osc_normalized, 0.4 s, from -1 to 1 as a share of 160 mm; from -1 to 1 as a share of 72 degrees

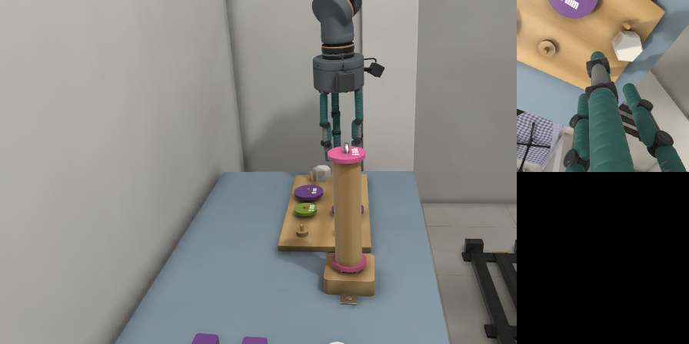R 603 -253 85, 0 0 -100, 97 -25 0, 48. Base. Camera 529 752 476, 23 -89 -39, -97 -21 -9

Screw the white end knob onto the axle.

[0.113, -0.027, 0.001, -0.001, 0.000, 0.229, 0.25, 0.000, 0.000, 0.000]
